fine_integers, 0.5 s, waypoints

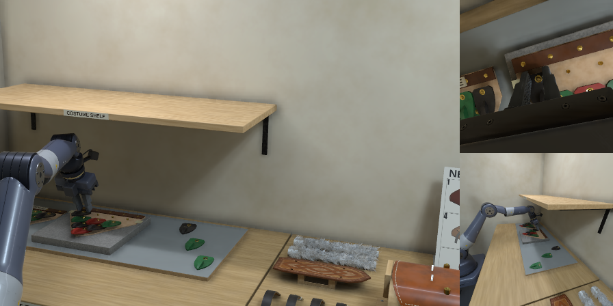R 704 161 57, 40 1 -92, 0 -100 -1, 21. Base. Camera -804 -773 684, 92 30 -25, 31 -95 3
70384,16069,5662,-30661,39,-6406,2084,0,0,0

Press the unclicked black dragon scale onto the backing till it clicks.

70222,16054,3578,-30733,36,-6178,2082,0,-6,-1
